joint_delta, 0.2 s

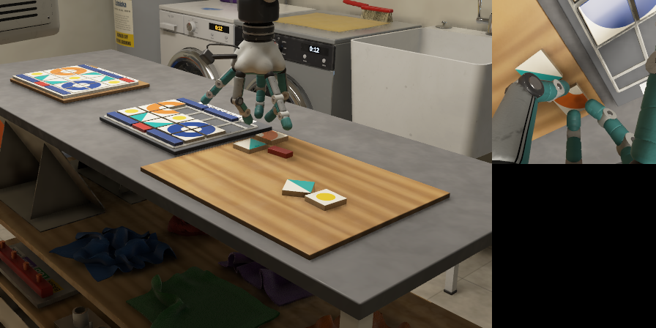R joints 14 56 90 1 33 -1, 619 -139 62, 1 0 -100, 97 -23 1, 29, tips 0 -22 146, 113 -36 129, 13 18 146, -14 18 147, -113 -36 129. Torso joints 868. Base. Camera -452 -782 436, 79 49 -36, 53 -85 1

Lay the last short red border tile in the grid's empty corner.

R550494523501484434501t500500500i500500500m500500500r500500500l500500500
